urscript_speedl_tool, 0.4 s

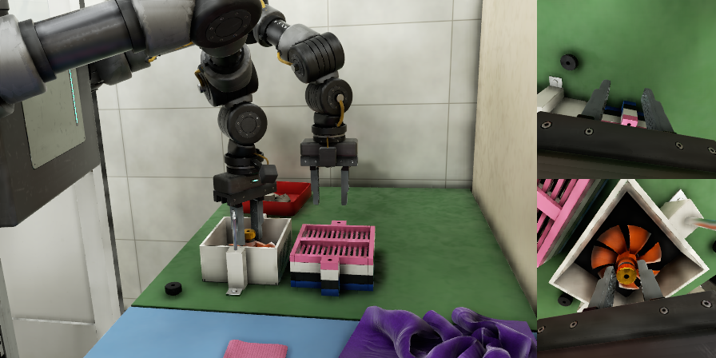R -54 358 925, -1 100 0, -72 -1 -69, 32. L 111 337 1055, 0 100 0, 98 0 -20, 46. Base. Camera 419, -1 27 96, 100 5 0

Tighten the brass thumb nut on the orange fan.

speedl(in_tool([0.001, 0.000, -0.004, 0.01, 0.00, -2.23]), a=5) # right
rq_move(181) # right
speedl(in_tool([0.000, 0.000, 0.000, 0.00, 0.00, 0.00]), a=5) # left
rq_move(149) # left
set_base([0.000, 0.000, 0.000])
